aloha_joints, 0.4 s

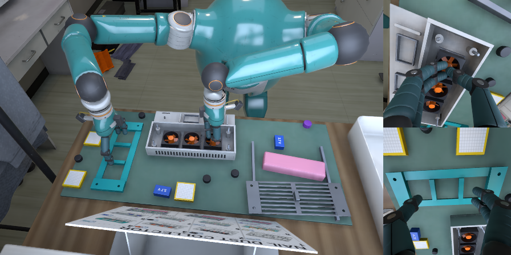R joints 110 97 -72 103 -77 90 32, 498 -385 859, -1 1 -100, -100 0 1, 97, tips 0 -58 145, 12 56 146, -12 56 147. L joints 147 30 -98 94 -64 72 105, 432 -92 854, 0 0 -100, 95 32 0, 0, tips 0 6 142, 12 -7 145, -12 -7 145. Torso joints 322. Base. Camera 966 -76 1519, -64 -10 -76, -11 99 -3
[2.564, 0.524, -1.709, 1.634, -1.110, 1.259, 1.841, 0.00, 0.000, 0.006, 0.142, 0.012, -0.007, 0.145, -0.012, -0.007, 0.145, 1.914, 1.689, -1.255, 1.790, -1.347, 1.573, 0.561, 0.77, 0.000, -0.058, 0.145, 0.012, 0.056, 0.146, -0.012, 0.056, 0.147, 0.322, 0.000, 0.000, 0.000]

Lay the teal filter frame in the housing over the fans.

[2.571, 0.529, -1.702, 1.632, -1.103, 1.269, 1.838, 0.21, 0.000, 0.022, 0.146, 0.012, -0.021, 0.147, -0.012, -0.022, 0.147, 1.913, 1.689, -1.255, 1.790, -1.347, 1.572, 0.561, 0.77, 0.000, -0.058, 0.145, 0.012, 0.057, 0.146, -0.012, 0.056, 0.146, 0.322, 0.000, 0.000, 0.000]
